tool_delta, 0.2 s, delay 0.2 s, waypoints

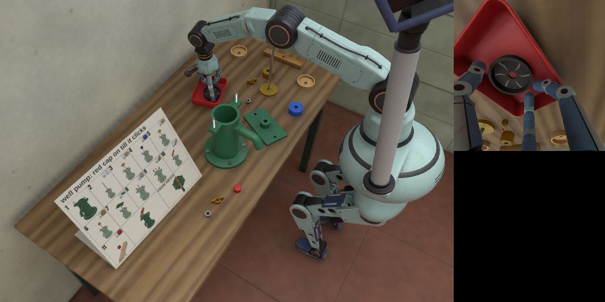R -69 1147 1199, 11 99 3, -11 -2 99, 60, tips 0 -84 144, 13 8 147, -14 7 147. Base. Camera 1897, 0 80 60, 100 0 0

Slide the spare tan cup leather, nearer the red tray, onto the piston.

R493504459500500500506t500489497i500500500m499500500 B500500500
